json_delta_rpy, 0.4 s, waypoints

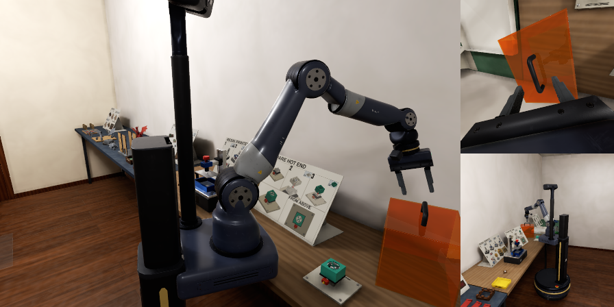R 621 -111 303, 22 -26 -94, -60 73 -33, 60. Base. Camera -170 -699 649, 28 92 -27, 95 -30 -1

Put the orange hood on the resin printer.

{"arm": {"position": {"x": 9.4, "y": -12.4, "z": -12.9}, "rotation": {"roll": -0.4, "pitch": -0.1, "yaw": -0.1}}, "base": {"forward": 0.0, "left": 0.1, "turn_left": 0.0}}
